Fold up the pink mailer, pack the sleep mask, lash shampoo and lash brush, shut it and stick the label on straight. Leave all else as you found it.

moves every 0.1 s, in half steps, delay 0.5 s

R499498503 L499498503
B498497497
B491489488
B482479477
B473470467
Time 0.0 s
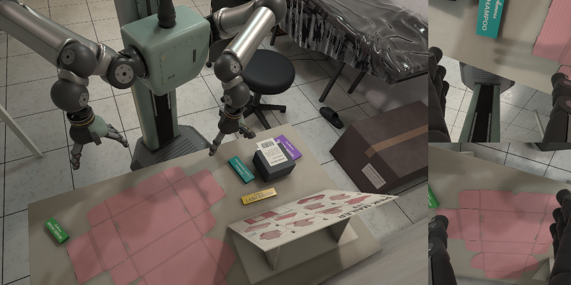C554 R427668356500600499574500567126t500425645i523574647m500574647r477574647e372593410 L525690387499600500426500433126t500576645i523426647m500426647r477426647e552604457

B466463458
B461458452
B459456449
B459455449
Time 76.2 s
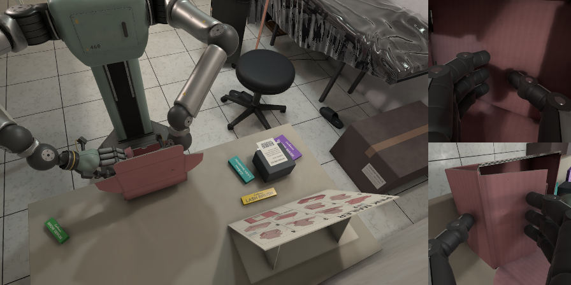C554 R431702362562574526568433529062t500459645i523539647m500539646r477539646e321623375 L461717367460592500584537539021t500518643i523480647m500480647r477480647e516620433

R507520503486500536500t500514497i500491499m500491499r500491499
R508526502485500535500t500506499i500495500m500495500r500495500
R506534501485500532500t500502501i500496500r500496500
R503540501488500528500 Lt500528505
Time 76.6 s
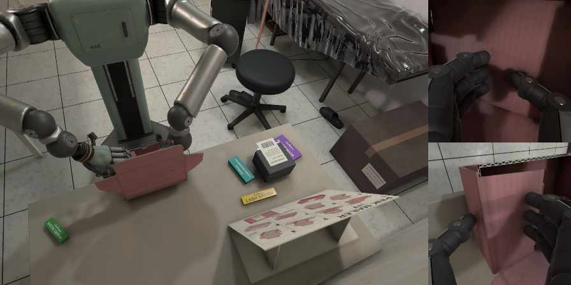C554 R433705363540590517583456535054t500464645i523536646m500536646r477536647e337614372 L461717367460592500584537539021t500518643i523480647m500480647r477480647e516620433

R497536499493500522500t500502501i500497500m500498500r500498500
R493526497495500513500t500503500m500497500r500498500
R493512497496500508500t500503500i500497500r500497500
R493502497t500503500m500497500r500497500
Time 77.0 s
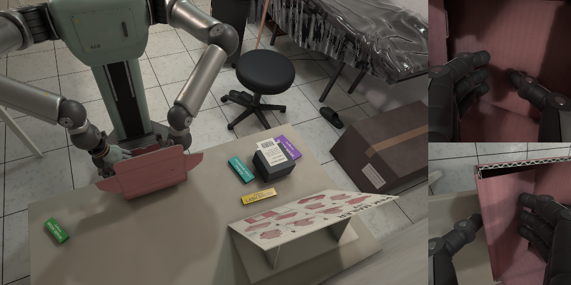C554 R433711363516599506591483539041t500471643i523530646m500530646r477530646e355609371 L461717367460592500584537539021t500518643i523480647m500480647r477480647e516620433

R493498497500500500500i500497500m500497500r500497500
R496500498502500499500t500503500r500497500
Ri500496500m500497500r500497500 Lt500529506
R500500500t500503500i500496500m500496500r500496500
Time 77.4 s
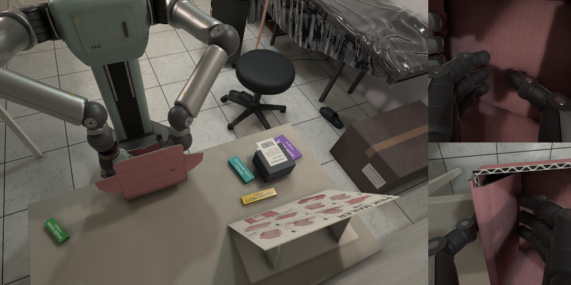C554 R432716363504600501592496539037t500473644i523528646m500528646r477528646e364609372 L461717367460591500584537539021t500518643i523480647m500480647r477480647e516620433

Rt500503499i500495499m500496499r500496499 L500500500500500500500
Rt500504499i500495499m500495499r500495499
Rt500505499i500494499m500495499r500495499 Lt500526504
Rt500505499m500495500r500495500 Lt500520502
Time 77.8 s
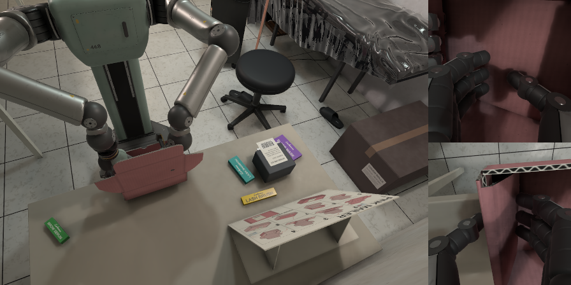C554 R431716362504600502592496539033t500476644i523527646m500527646r477526646e363609372 L461717367460591500584537539021t500518643i523480647m500480647r477480647e516620433

Rt500506498i500494499m500495499r500495499 Lt500517502
Rt500506498i500494499m500495499r500495499 Lt500514502
Rt500507498i500494499m500494499r500494499 Lt500512502
Rt500508498 L505520507t500510501
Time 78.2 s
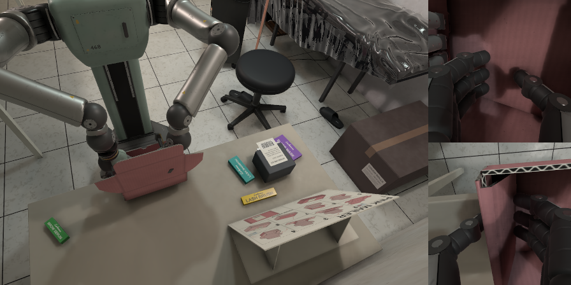C554 R431716362504600502592495539025t500480643i523523646m500523646r477523646e363609372 L461715366460592500584537539031t500528647i523480647m500480647r477480647e515619433

R498498501t500509497i500494499m500494499r500494499 L505534511504500502500t500509501
R497498499502498496500t500511496i500493498m500494498r500494498 L503542512507498503500t500508501
R494500499507498485500t500512496i500492498m500493498r500493498 L501538512t500509503
R492498498510500476500t500513496m500492498r500492498 L497534509t500511504
